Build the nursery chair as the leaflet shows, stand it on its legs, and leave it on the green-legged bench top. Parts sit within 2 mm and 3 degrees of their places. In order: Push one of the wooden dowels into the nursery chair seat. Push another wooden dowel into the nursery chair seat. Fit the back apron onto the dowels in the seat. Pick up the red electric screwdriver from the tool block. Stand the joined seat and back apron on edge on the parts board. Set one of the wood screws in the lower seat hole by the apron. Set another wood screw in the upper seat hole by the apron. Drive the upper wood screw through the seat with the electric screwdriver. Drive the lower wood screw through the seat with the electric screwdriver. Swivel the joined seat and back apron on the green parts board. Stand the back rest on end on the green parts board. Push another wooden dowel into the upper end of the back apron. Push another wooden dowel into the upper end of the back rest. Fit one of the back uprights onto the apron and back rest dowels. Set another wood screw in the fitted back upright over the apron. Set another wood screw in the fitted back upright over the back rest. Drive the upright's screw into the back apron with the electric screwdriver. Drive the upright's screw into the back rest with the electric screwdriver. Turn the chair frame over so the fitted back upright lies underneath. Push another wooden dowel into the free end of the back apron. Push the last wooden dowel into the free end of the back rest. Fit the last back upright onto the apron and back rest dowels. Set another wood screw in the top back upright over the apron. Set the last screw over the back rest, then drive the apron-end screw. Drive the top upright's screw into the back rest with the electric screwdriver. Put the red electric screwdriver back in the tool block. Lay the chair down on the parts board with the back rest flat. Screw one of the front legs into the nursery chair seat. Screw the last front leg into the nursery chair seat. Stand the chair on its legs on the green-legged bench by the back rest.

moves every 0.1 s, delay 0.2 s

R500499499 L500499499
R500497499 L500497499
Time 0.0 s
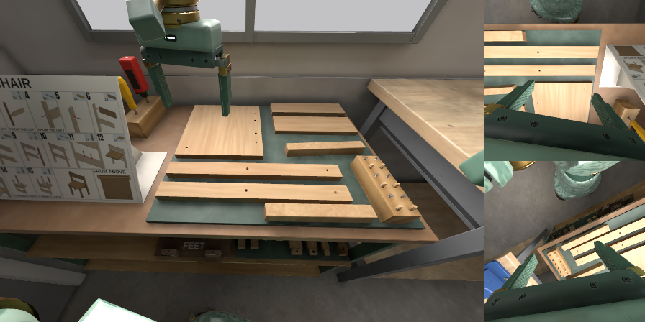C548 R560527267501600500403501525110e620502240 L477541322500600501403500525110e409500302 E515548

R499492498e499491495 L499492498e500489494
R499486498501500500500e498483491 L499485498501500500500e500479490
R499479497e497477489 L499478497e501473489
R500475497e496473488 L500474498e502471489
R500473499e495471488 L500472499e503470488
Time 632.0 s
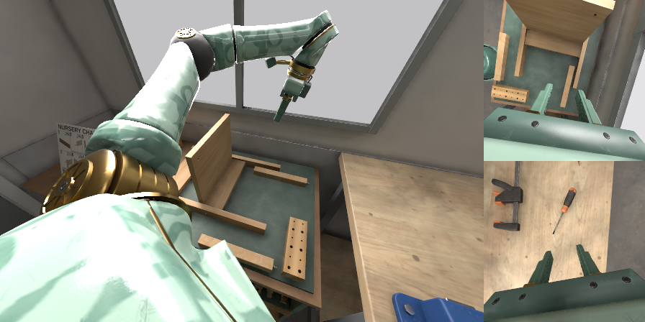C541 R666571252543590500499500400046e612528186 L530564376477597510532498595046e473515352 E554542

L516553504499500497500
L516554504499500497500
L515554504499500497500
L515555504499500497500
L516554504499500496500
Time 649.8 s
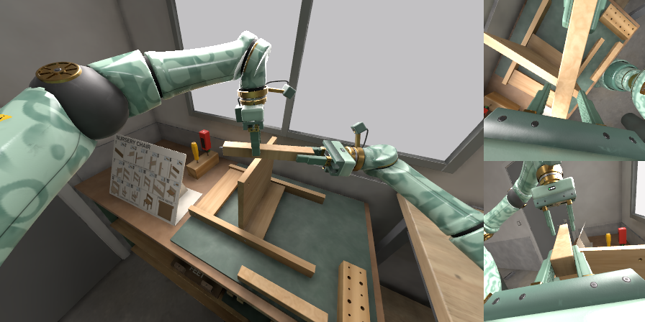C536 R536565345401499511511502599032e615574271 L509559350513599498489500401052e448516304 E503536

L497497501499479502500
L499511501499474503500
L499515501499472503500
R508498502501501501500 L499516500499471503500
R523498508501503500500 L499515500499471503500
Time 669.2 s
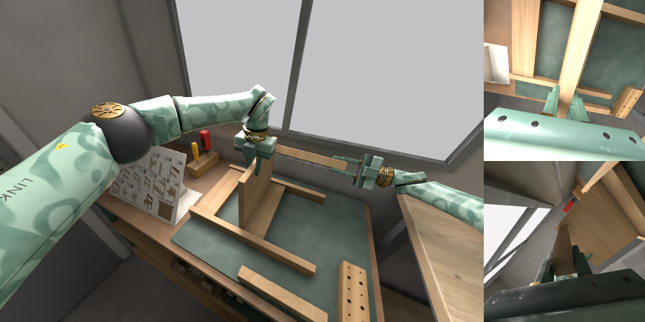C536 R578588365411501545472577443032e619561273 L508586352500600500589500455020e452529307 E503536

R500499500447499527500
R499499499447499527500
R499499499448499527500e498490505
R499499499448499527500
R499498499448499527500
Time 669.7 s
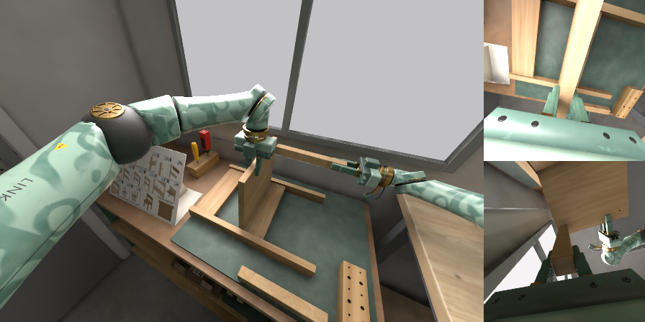C536 R578588365411501545456480413032e618559274 L508586352500600500589500455020e452529307 E503536

R499499499448499527500
R499499499448499528500
R499499499448499528500
R499498499448499528500
R499498499451499526540
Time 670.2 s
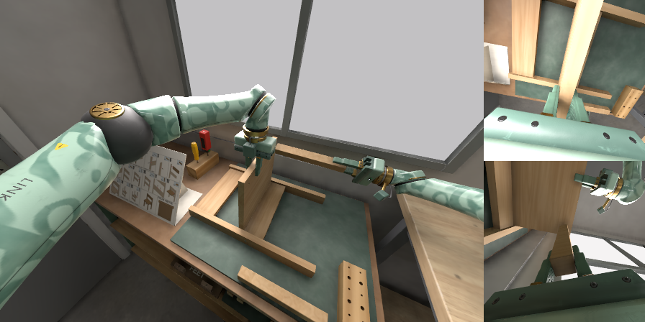C536 R578589365411501545486405473032e617555276 L508586352500600500589500454020e452529307 E503536

R499498499469499517500e497494504
R499498499488500507500
hold
hold
hold
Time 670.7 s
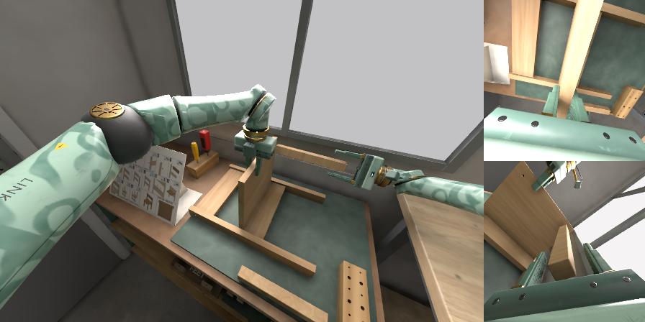C536 R578588365411500545519410538072e617552278 L508586352500600500589500454020e452529307 E503536

hold
R501500499
hold
R501500499
R500500499
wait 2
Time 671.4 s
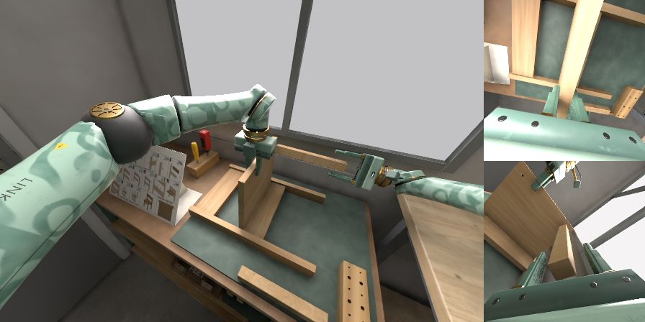C536 R578588365411500545519410538072e617552278 L508586352500600500589500454020e452529307 E503536

R500499499521500489500
R500499499542500478500
R501499499552500473500
R501500498552500472500
R500500498552500472500
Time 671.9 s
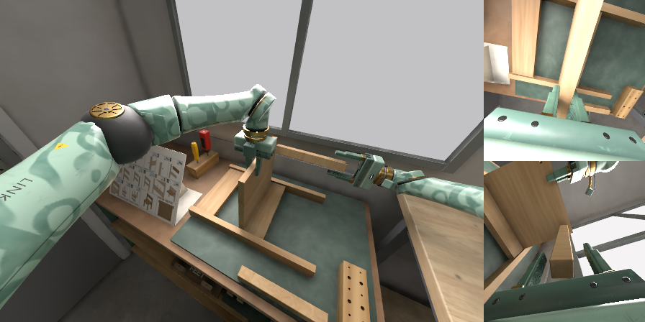C536 R578588365411500545500400501072e617553277 L508586352500600500589500454020e452529307 E503536

R500499499553500472500
R500499499553500473500e500504499
R500499499553501473500
R500500499552501473500
R501500499552501472500
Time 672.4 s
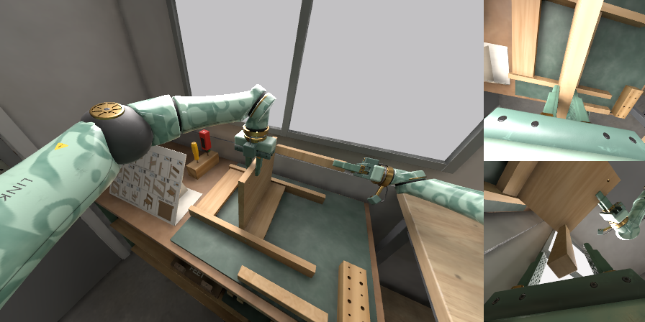C536 R578588365410501544461452422072e618557276 L508586352500600500589500455020e452529307 E503536

R500500499552500472500
R500499499552500472500
R500499499552500472500
R500499499552500473500
R500499499553500473500
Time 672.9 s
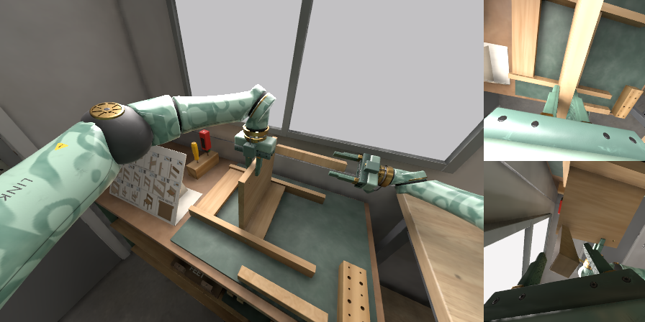C536 R578589365411502545463554424072e619560273 L508586352500600500589500455020e452529307 E503536

R500500499553501473500e501505497
R500500499552501473500
R500499499552500473500
R500499499552500472500
R500499499552500472500
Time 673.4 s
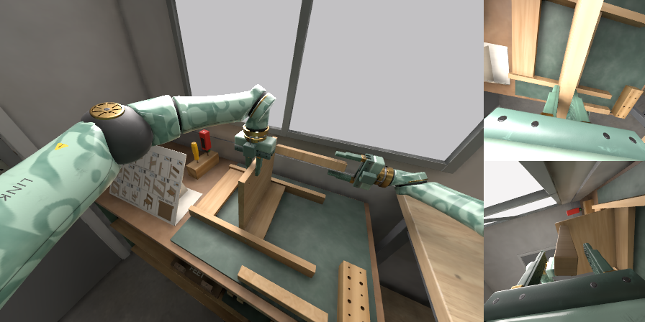C536 R578589365411501546504600505072e619563272 L508586352500600500589500455020e452529307 E503536

R500499499553500473500
R500500499549500475460
R500499499531500484460
R500499499512500494460
R500499499502500499468
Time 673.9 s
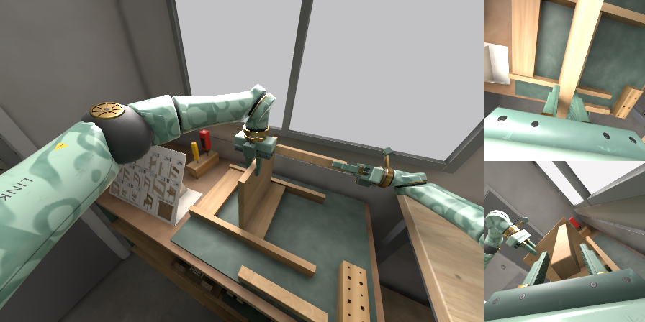C536 R578589365411501546541547578044e618568271 L508586352500600500589500454020e452529307 E503536

hold
hold
R500500499497501502500
R500500499479500511500
R500499500460500521500e502491502
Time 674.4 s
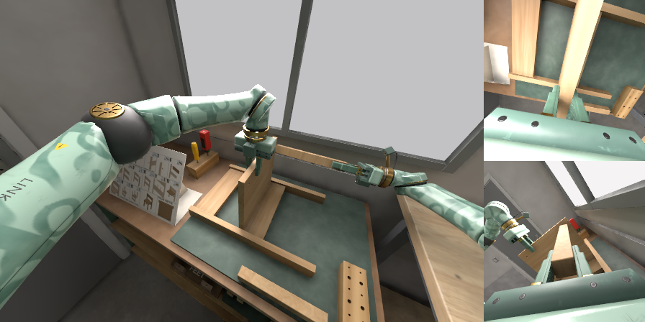C536 R578588365411500546541543580032e618568271 L508586352500600500589500454020e452529307 E503536

R500499500450500526500
R500499500447500527500
R500499500447500527500
R500499500447500526500
R500500499448500526500
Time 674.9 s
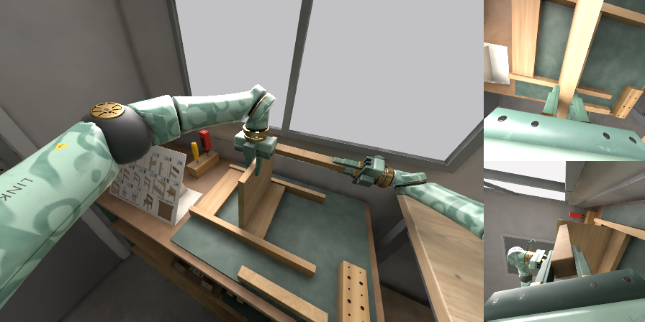C536 R578589365411500545512597523032e618565272 L508586352500600500589500455020e452529307 E503536

R500500499448500526500
R500500499447500526500
R500500500446500526500e501489504
R500500499447500527500
R500500500447499526500
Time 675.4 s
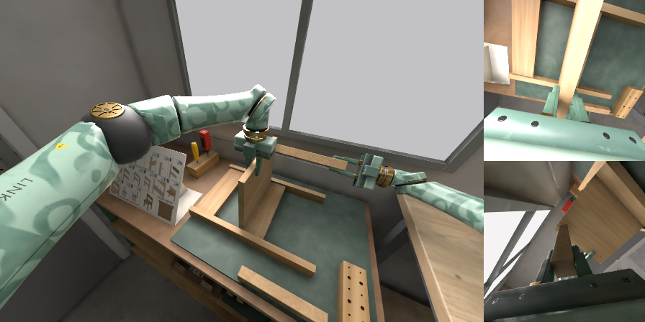C536 R578588365411501545468570436032e619562273 L508586352500600500589500454020e452529307 E503536

R500499499447499526500
R500500499447499526500
R500500499447499526500
R500500499447499527500e497490506
R500499499447499527500
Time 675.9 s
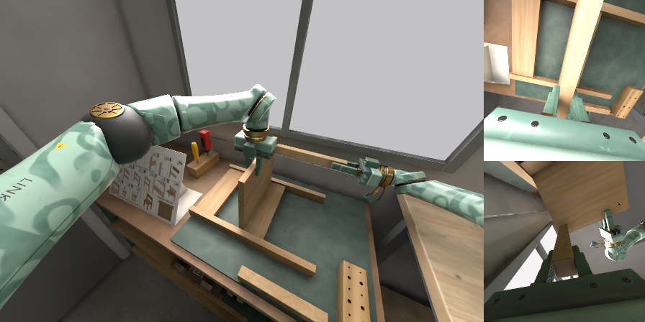C536 R578588365411500545457470415032e618559274 L508586352500600500589500454020e452529307 E503536

R500498499448498526500
R500499499448499527500
R500499498448499528500
R500499498448499528500
R500498499451499526528
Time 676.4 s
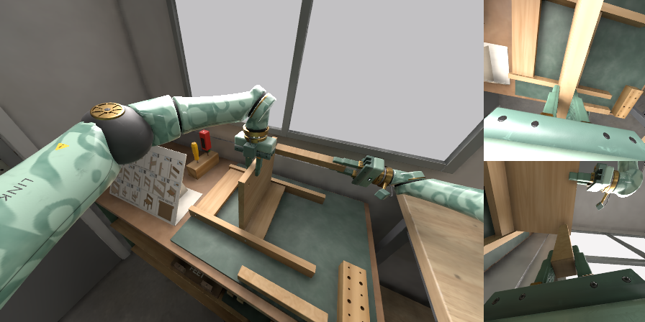C536 R578589365411500545491402483032e617555277 L508586352500600500589500455020e452529307 E503536

R500498499469499517500
R500499499488499507500
hold
hold
hold
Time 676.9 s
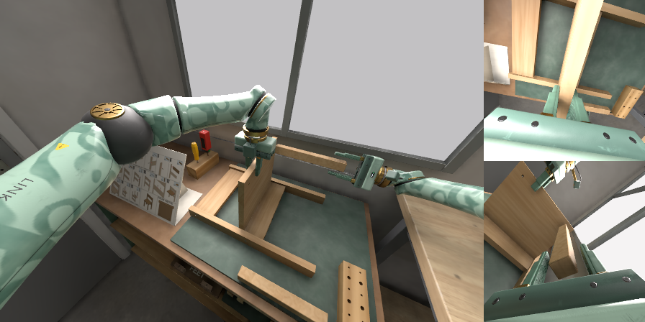C536 R578589365411500545519410539060e616553278 L508586352500600500589500455020e452529307 E503536

R500499499521500489500
R500499499542501477500e503502498
R500499499552501472500
R500499499553500472500
R500500498553500472500
R500500498552500473500
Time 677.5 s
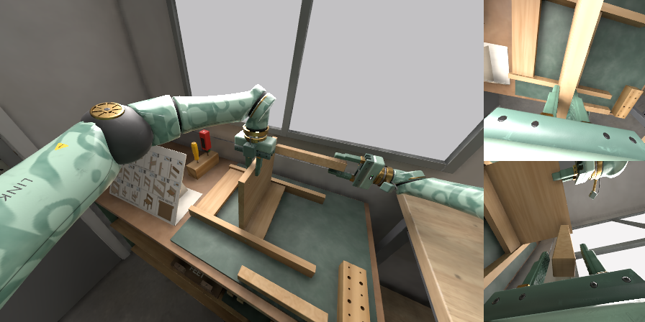C536 R578588365411501545495400492060e617554277 L508586352500600500589500455020e452529307 E503536

R500499499552500473500
R501499499552500472500
R501500499552501472500e502503497
R500500499552501473500
R499499499553500473500
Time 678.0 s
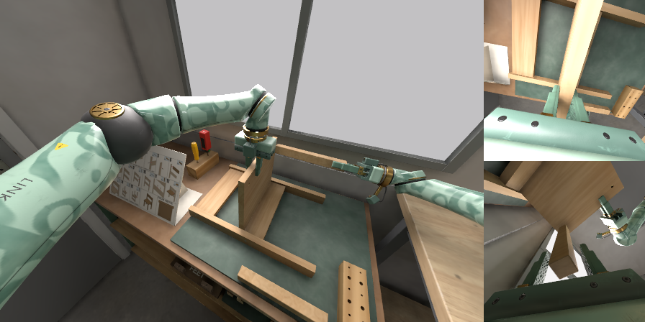C536 R578588365410501544459461418060e618558275 L508586352500600500589500454020e452529307 E503536

R500500499552500472500
R501499499552500472500
R500499499552500473500
R500499499553500473500
R500500499553501473500
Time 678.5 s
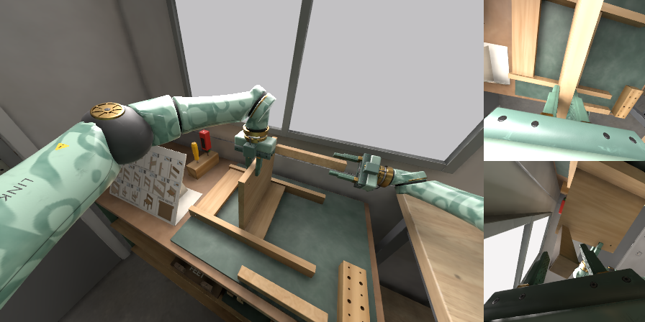C536 R578589365411502545466562429060e619561273 L508586352500600500589500454020e452529307 E503536

R500500499552501473500e501504497
R500499499552500472500
R500498499552500472500
R500499499552500473500
R500500499552500473500
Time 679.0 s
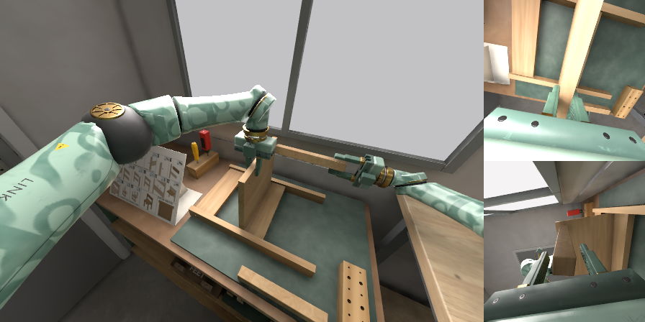C536 R578589365411502546509598515060e619564272 L508586352500600500589500454020e452529307 E503536

R500500499549500475460
R500499499532500484460
R500499499512500494460
R500499499502500499490
R500499499497500502490
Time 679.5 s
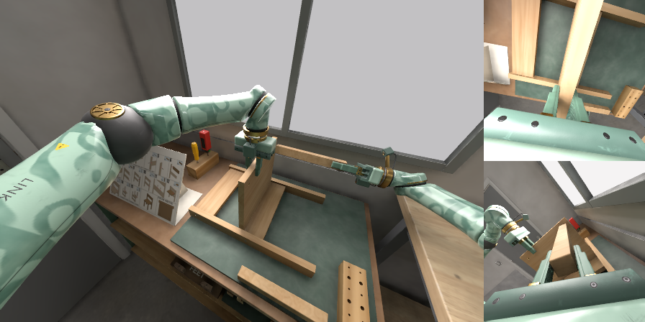C536 R578589365411501546541544580032e618568271 L508586352500600500589500454020e452529307 E503536

R500499499479500511490
R500499500459500521500
R500499500450500526500e503490501
R501499500448500527500
R501499500447500527500
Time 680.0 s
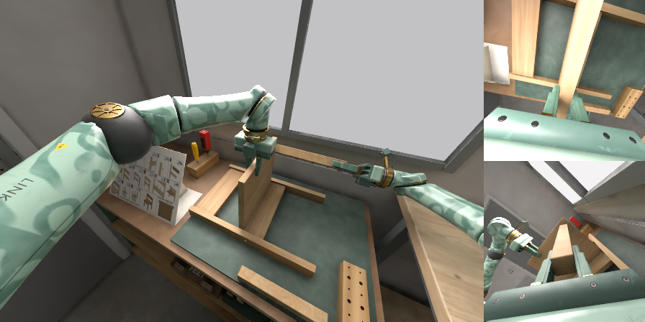C536 R578589365411500545533570564032e618568271 L508586352500600500589500455020e452529307 E503536

R501499500447500527500
R500500499447501526500
R500500499447500526500
R500501500447500526500
R501500500447500526500e500490504
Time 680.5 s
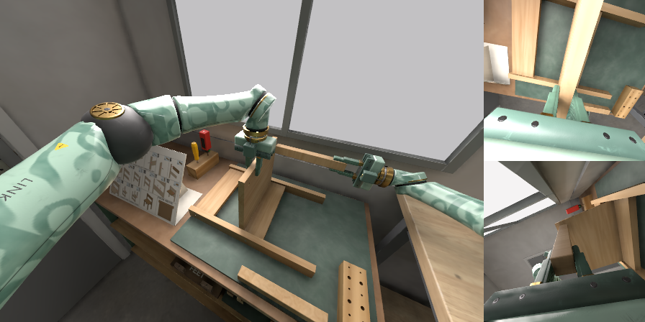C536 R578588365411501545489596476032e619563272 L508586352500600500589500454020e452529307 E503536

R500500499447500526500
R500500499447499526500
R500501499447499527500
R500501499447499527500
R500500499448499526500e499490505
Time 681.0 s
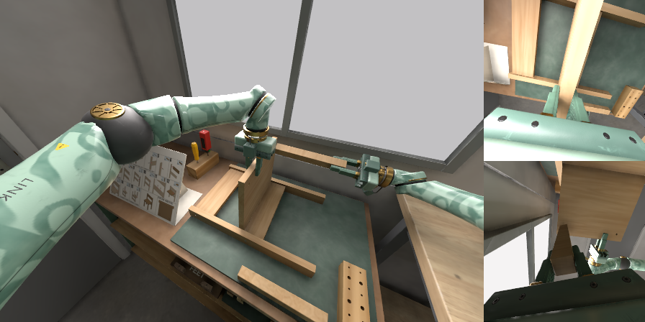C536 R578588365411501545456523413032e618560274 L508586352500600500589500454020e452529307 E503536

R500499499448499526500
R500499498447499527500
R500499498447499527500
R500499498448499528500
R500499499448499528500
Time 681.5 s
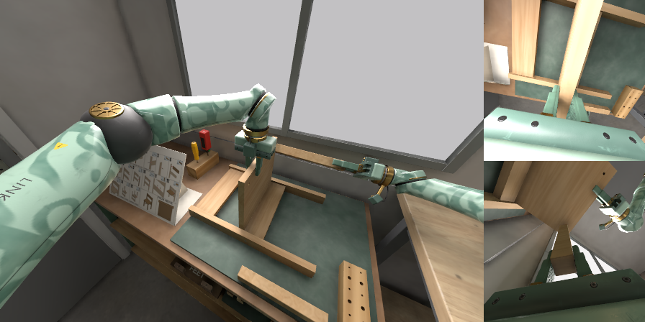C536 R578588365411501545469426440032e618556275 L508585352500600500589500454020e452528307 E503536

R500499499448499528500
R500499499451499526528e496492505
R500498498469500517500
R500498499488500507500
hold
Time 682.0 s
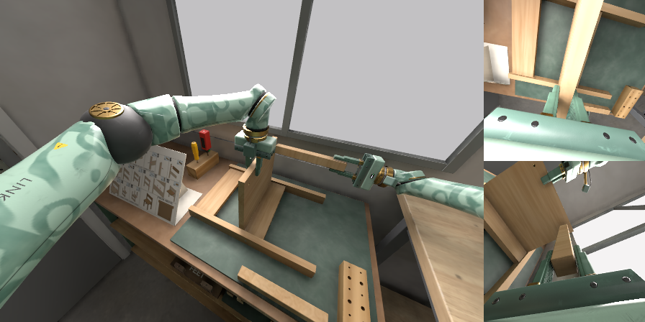C536 R578589365411500545514405528053e617553278 L508586352500600500589500454020e452528307 E503536

hold
hold
hold
hold
R500499499521500489500
R500499499542500477500
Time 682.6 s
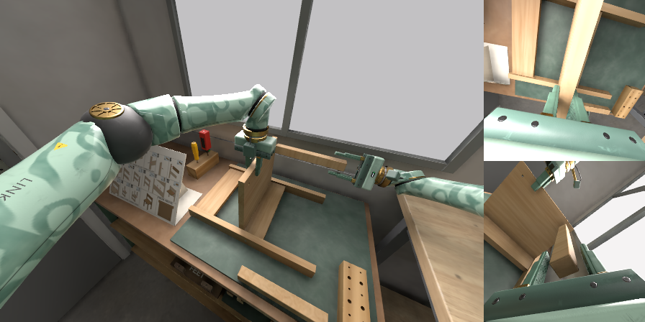C536 R578588365411500545519410538060e616552278 L508586352500600500589500455020e452528307 E503536

R500500498552500472500
R500500498553500472500
R500499499553500473500
R500499499552501473500
R500500499552501473500e501504497
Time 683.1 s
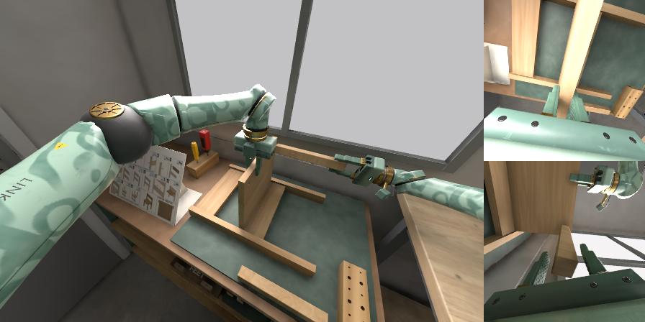C536 R578588365410501544481409463060e617555276 L508586352500600500589500454020e452528307 E503536

R501500499552500472500
R500499499552500472500
R500500499553500472500
R500499499553500473500
R500500499552501473500
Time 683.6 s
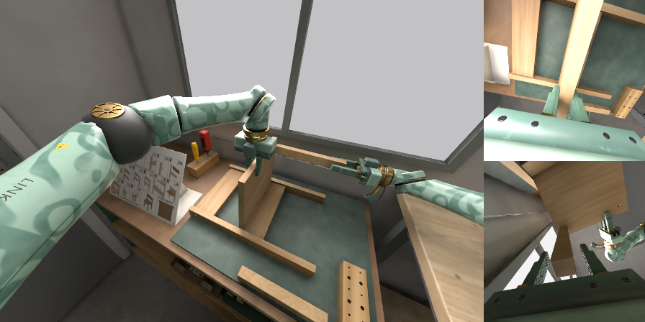C536 R578589365410502544456492411060e618558275 L508586352500600500589500454020e452529307 E503536

R501499499552501473500
R501499499552500472500
R500500499552500472500e501504498
R499500499552500473500
R500499499553500473500
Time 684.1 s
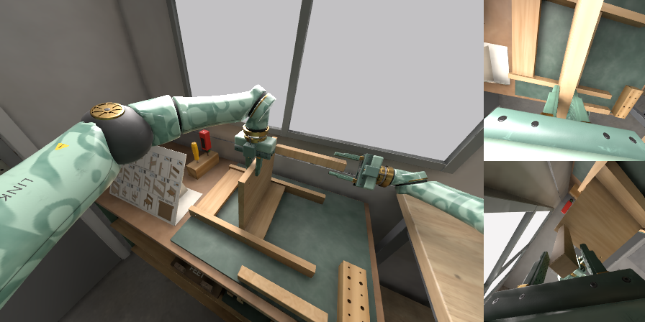C536 R578589365411502545477584450060e619562273 L508586352500600500589500454020e452529307 E503536

R500499499553500473500
R500499499552501473500
R500499499552501473500
R500499499553500472500
R500500499549500474460e498504500
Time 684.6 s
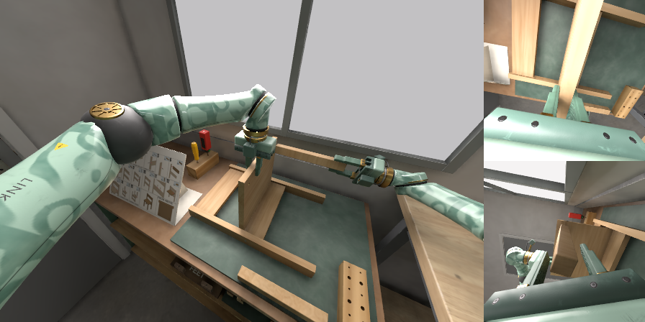C536 R578588365411501546523588541060e619566271 L508586352500600500589500454020e452529307 E503536

R500500499531500484460
R500499499512500494460
R500499499502500499468
R500499499497500502500
R500499499479500511500
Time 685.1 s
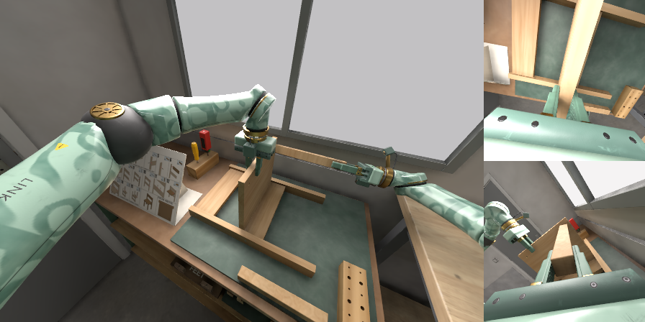C536 R578589365411500546542543580032e618568271 L508586352500600500589500454020e452529307 E503536

R500499499460500521500
R500499499450500526500
R500500500448500527500
R501499500447500527500
R500500500447500527500
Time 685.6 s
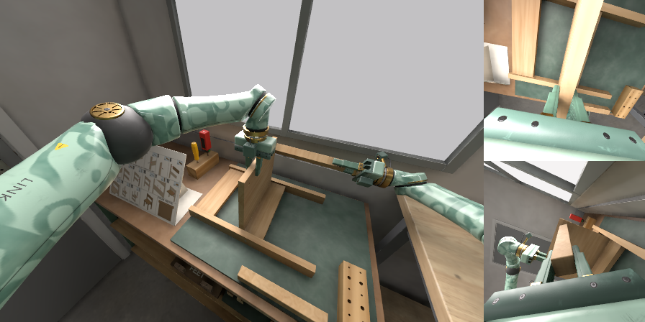C536 R578588365411501546522588541032e618566271 L508586352500600500589500454020e452529307 E503536

R500500499447500527500e502489502
R500500499447500527500
R500499500447500526500
R500500500447500526500
R500500499447500526500
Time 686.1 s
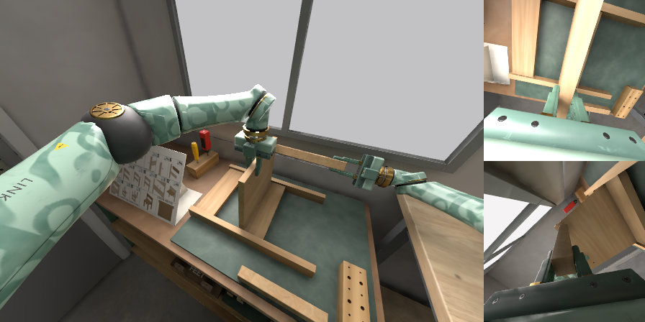C536 R578588365411501545475583450032e619562273 L508586352500600500589500454020e452529307 E503536

R500501499447500527500
R500500499448499526500
R500500499447499527500
R500500499447499527500e498490505
R500500499448499527500
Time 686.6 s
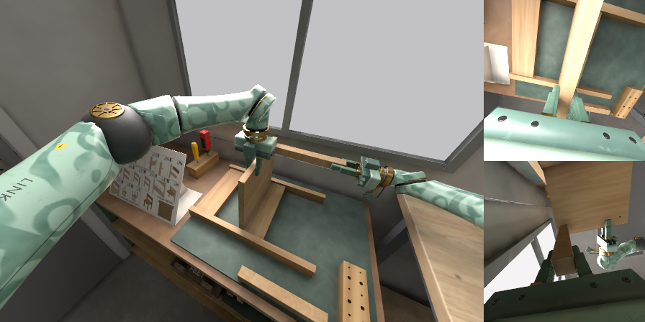C536 R578588365411501545455491411032e618559274 L508586352500600500589500454020e452529307 E503536

R500499499448499526500
R500499499447499527500
R500499499447499528500
R500499499448499528500
R500499498448499527500
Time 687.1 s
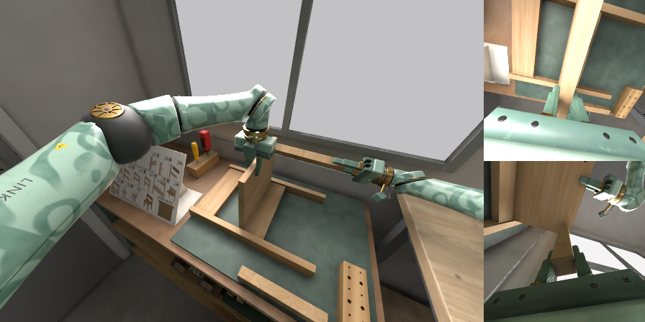C536 R578588365411500545482408465032e618556276 L508586352500600500589500454020e452529307 E503536

R500499498452499526528e497491504
R500499498469500517500
R500498499488500507500
hold
hold
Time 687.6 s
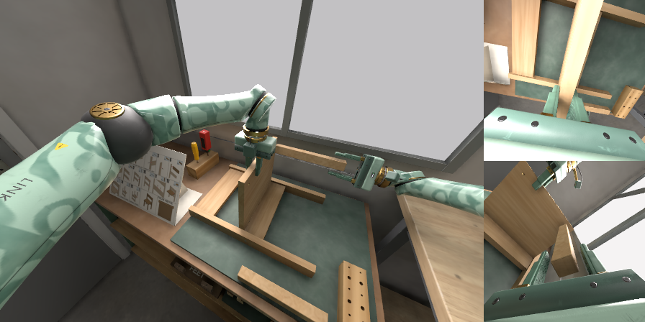C536 R578588365411500545519409538060e617552278 L508586352500600500589500454020e452529307 E503536

hold
R500499499521500488500
R500500499542500477500
R500500499552500473500
R500500499552500473500
R500499499552500472500
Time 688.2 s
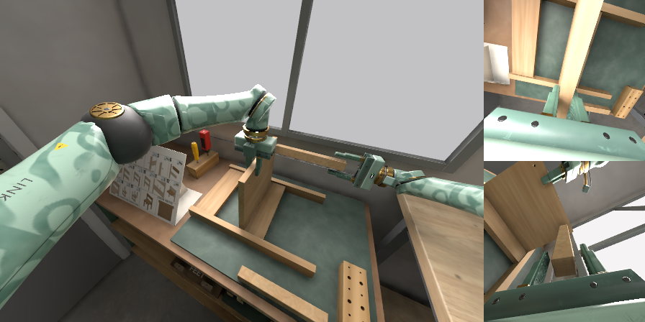C536 R578588365411500545505401510060e617553277 L508586352500600500589500454020e452529307 E503536

R501499498553501472500
R500499498553500472500
R500500499552500472500
R500500499552500473500e500504499
R501500499552500473500
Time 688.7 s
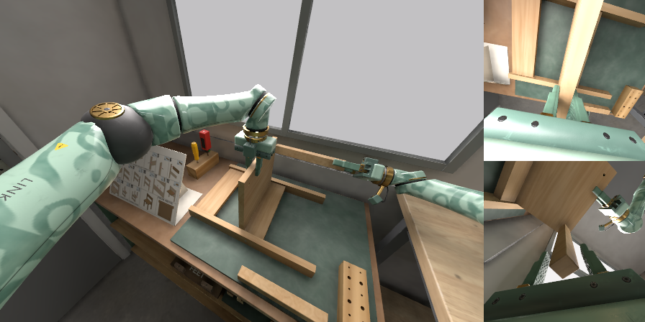C536 R578588365410501544463443427060e618557275 L508586352500600500589500454020e452529307 E503536

R500499499553501473500
R500499499552501472500
R500500499552500472500
R500499499553500472500
R500500499552500473500
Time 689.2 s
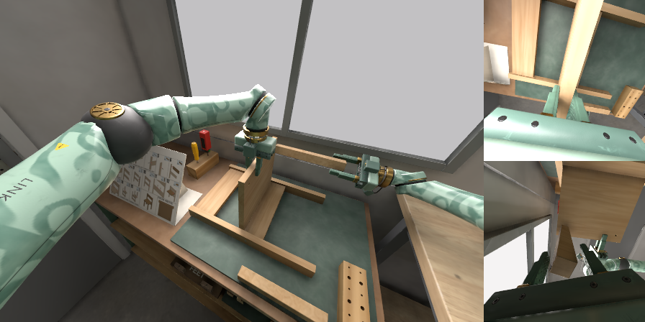C536 R578589365411502545460544420060e619560273 L508586352500600500589500454020e452529307 E503536

R501499499552501473500
R500499499552500473500
R500499499553500473500e499505499
R500499499553500473500
R500499499552500472500
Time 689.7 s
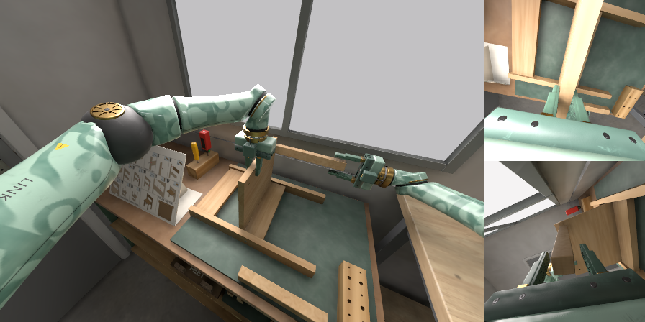C536 R578589365411502546500600495060e619564271 L508586352500600500589500454020e452529307 E503536

R500499499552500472500
R500500499549500475460
R500500499532500484460
R500499499513500494460
R500498500502501499490
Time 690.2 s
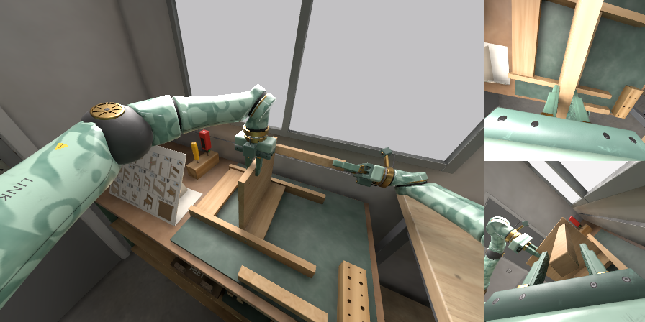C536 R578589365411501546539553575051e618568271 L508586352500600500589500454020e452529307 E503536

R500499500496501502490
R500499500479501511490
R500499500460500521500
R500499500449500526500
R500499500447501527500e503490502
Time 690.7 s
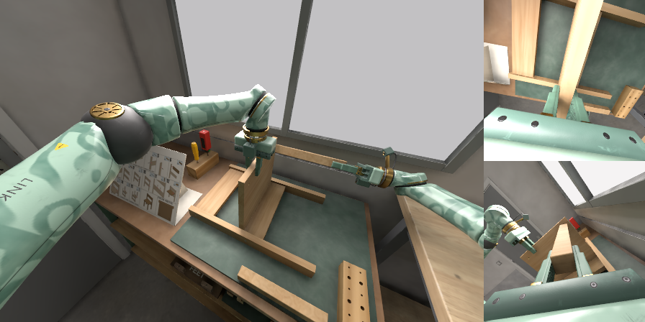C536 R578589365411500546539554575032e618568271 L508586352500600500589500454020e452529307 E503536

R500499500448501527500
R501500501447500527500
R501500501447500527500
R500500500447500526500
R500501500447500526500
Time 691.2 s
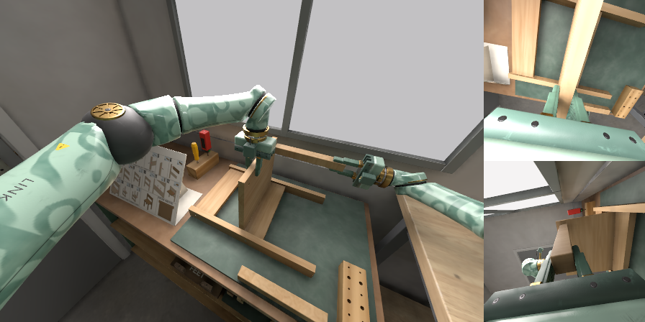C536 R578589365411501545498600495032e618564272 L508586352500600500589500454020e452529307 E503536

R500501500447500526500e501490504
R500501500447500526500
R500501499447500526500
R500502499447499527500
R500502499447499527500
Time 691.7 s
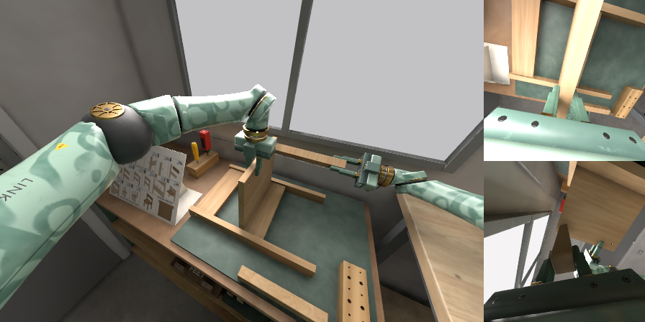C536 R578588365411501545460543419032e619560273 L508586352500600500589500454020e452529307 E503536

R500502499447499527500
R499501498448499527500e498491505
R499501498448499527500
R499501498447499527500
R499501498447499528500
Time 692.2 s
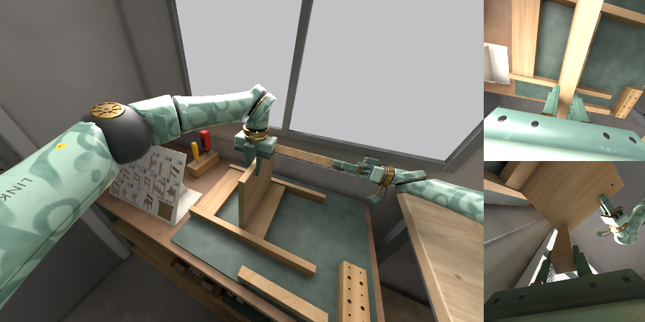C536 R578588365411501545463442428032e618557275 L508586352500600500589500454020e452529307 E503536

R499500498448499528500
R499500498448499528500
R499499497451499526528
R499499497469500517500
R499499498488500507500
